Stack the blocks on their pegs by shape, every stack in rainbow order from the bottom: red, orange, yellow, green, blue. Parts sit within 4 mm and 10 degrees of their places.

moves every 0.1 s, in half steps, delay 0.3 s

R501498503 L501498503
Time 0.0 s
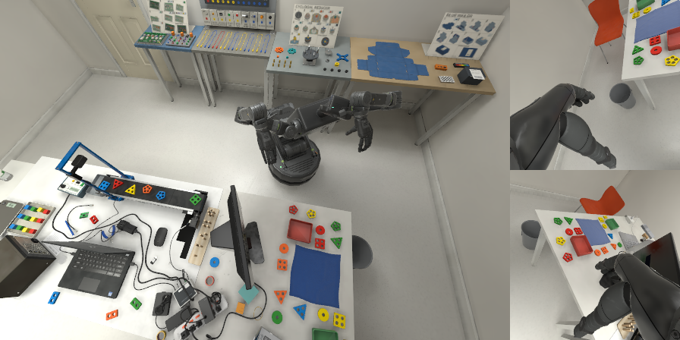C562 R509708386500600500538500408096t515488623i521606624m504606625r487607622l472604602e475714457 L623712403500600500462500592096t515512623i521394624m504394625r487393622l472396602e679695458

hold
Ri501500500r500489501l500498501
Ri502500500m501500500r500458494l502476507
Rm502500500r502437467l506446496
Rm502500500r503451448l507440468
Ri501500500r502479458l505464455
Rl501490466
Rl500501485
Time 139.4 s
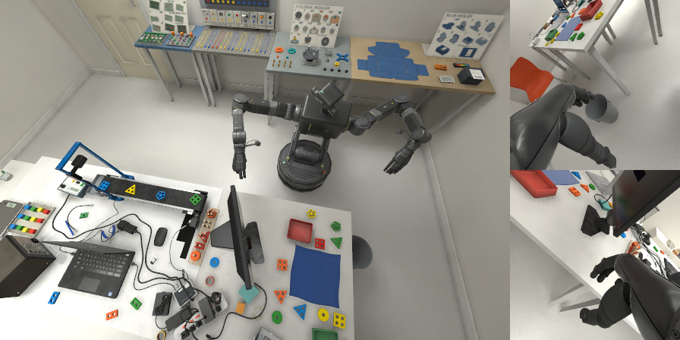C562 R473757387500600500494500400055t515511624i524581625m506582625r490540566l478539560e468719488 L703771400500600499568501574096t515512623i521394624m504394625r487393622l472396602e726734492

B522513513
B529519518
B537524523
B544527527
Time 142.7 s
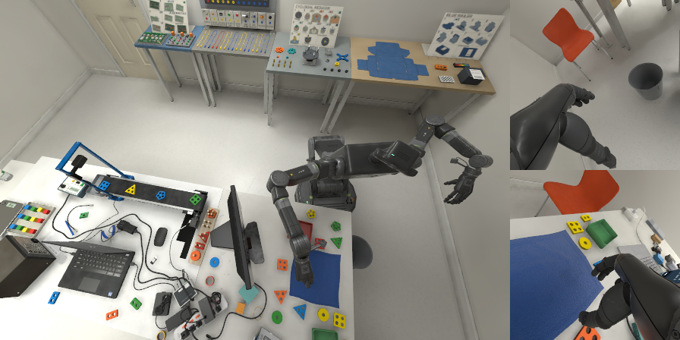C562 R541763246500600501519501402065t515507624i523587625m506587625r490540566l478539560e520718345 L766771351500600499538500592096t515512623i521394624m504394625r487393622l472396602e757734446

R436530437499516502500
R443528442497514501500
R457522456497510501500
R470514472497506501500
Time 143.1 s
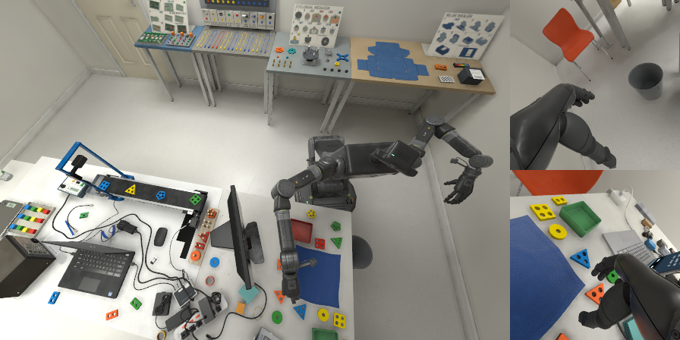C562 R528769233500600501508501400065t515507624i523587625m506587625r490540566l478539560e527720332 L766771351500600499538500592096t515512623i521394624m504394625r487393622l472396602e757734446

R482506485
hold
hold
hold
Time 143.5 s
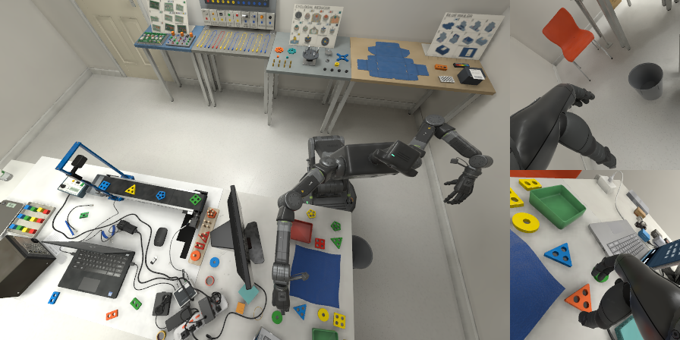C562 R520774224500600500502500400065t515507624i523587625m506587625r490540566l478539560e533724324 L766771351500600500538500592096t515512623i521394624m504394625r487393622l472396602e757734446

R501512503
R501528503
R499538504
R499536502
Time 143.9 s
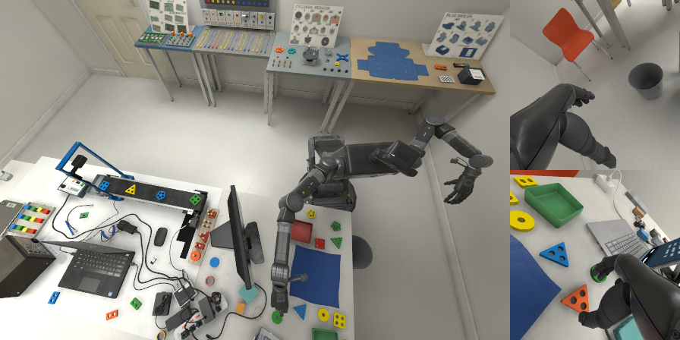C562 R520775224500600500501500400065t515507624i523587625m506587625r490540566l478539560e533725324 L766771351500600499538500592096t515512623i521394624m504394625r487393622l472396602e757734446

R499530502500502500500
R501520503
R501510503500500500500
R502504501
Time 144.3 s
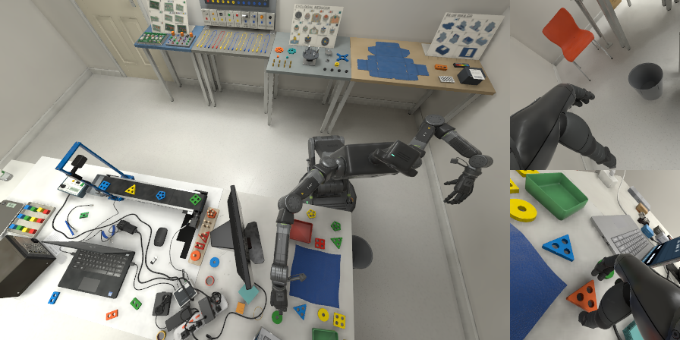C562 R520783224500600500501500400065t515507624i523587625m506587625r490540566l478539560e533728324 L766771351500600500538500592096t515512623i521394624m504394625r487393622l472396602e757734446

R502500501
hold
R499498502
hold
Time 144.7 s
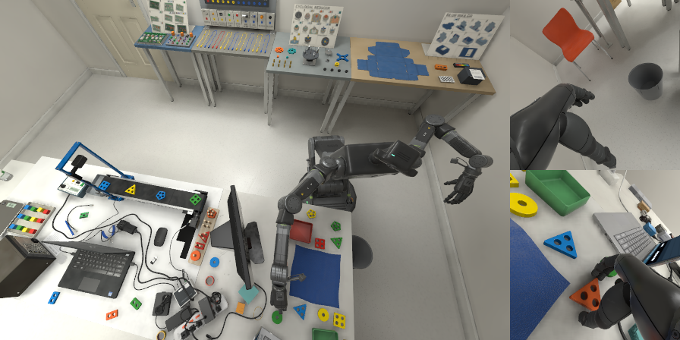C562 R520785224500600500501500400065t515507624i523587625m506587625r490540566l478539560e532729324 L766771351500600500538500592096t515512623i521394624m504394625r487393622l472396602e757734446

Rt500503500i500497500m500497500
Rt500508500i500491500m500492500
Rt500512500i500488500m500488500
Rt500511500i500488500m500488500
Rt500502500
Rt500505499i499500499m500499499r500500499
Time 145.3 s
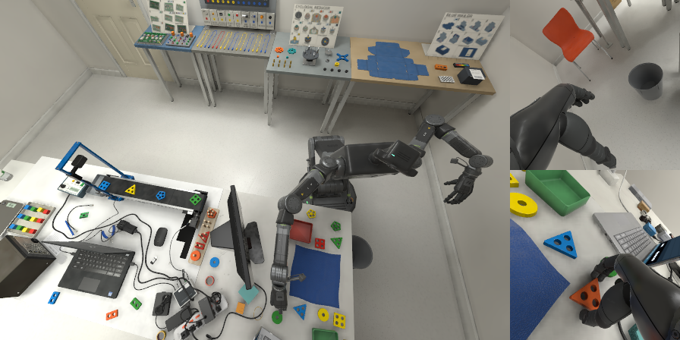C562 R520785224500600500501500400051t515513625i524579625m506580625r490540566l478539560e532729324 L766771351500600500538500592096t515512623i521394624m504394625r487393622l472396602e757734446

Rt501512498i499499499m500498498r500500497l501500497
Rt501518497i499497499m500497498
Rt501514498i499494499m500494498r500500497
Rt501515498i499490499m500491498r500500497l501501497
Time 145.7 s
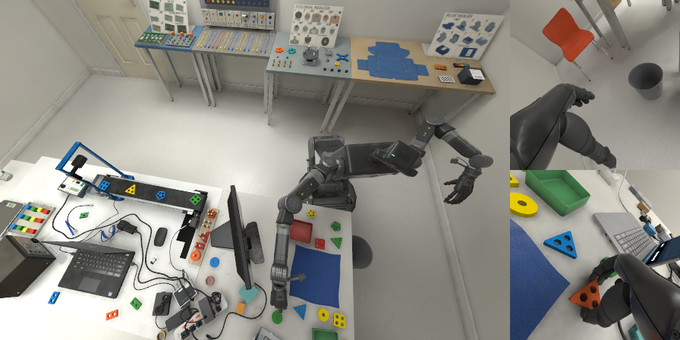C562 R520785224500600500501500400047t515515624i524577625m506577625r490540565l479539559e532729324 L766771351500600500538500592096t515512623i521394624m504394625r487393622l472396602e757734446

hold
Rr500500497l500500498
Rt501515498m501492499r500500497l500500498
R501494503
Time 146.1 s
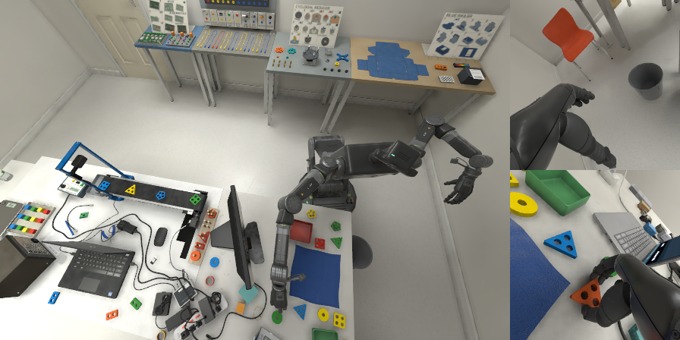C562 R520785224500600500501500400044t515517624i524576625m505576625r490540561l479540555e532729324 L766771351500600500538500592096t515512623i521394624m504394625r487393622l472396602e757734446

R501482503r500501498l500501498
R503466503
R523444513500496500500
R545430523500490500500r500501499l500501499
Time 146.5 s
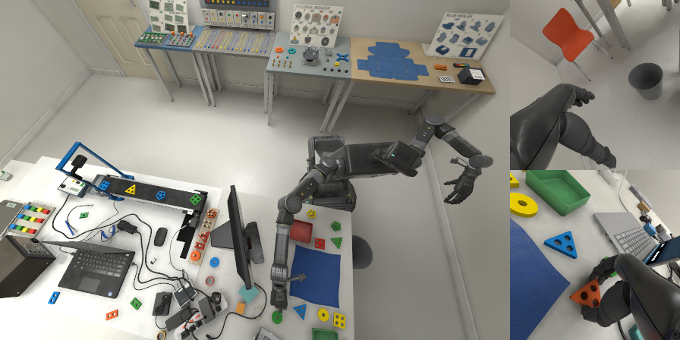C562 R520784224500600500501500400044t515517624i525575625m506576625r490540558l479540553e532728324 L766771351500600500538500592096t515512623i521394624m504394625r487393622l472396602e757734446

R560424534500484500500
R569426539500478500500
R571432538501478498500r499501499
R566440534503482499500
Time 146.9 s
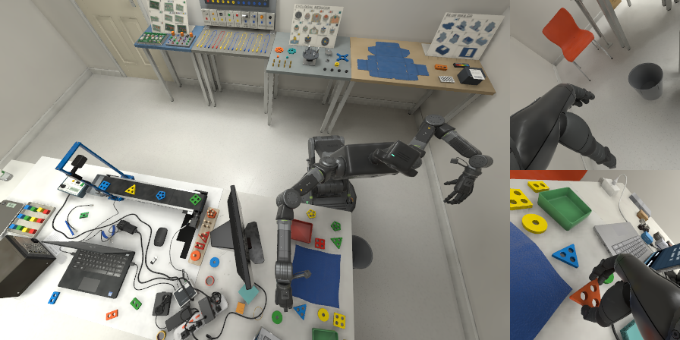C562 R528771228500600500508500400044t515517624i525575625m506576625r490542557l478541551e529720330 L766771351500600500538500592096t515512623i521394624m504394625r487393622l472396602e757734446

R551454528502488501500
R537466521500492500500
R519482512
hold
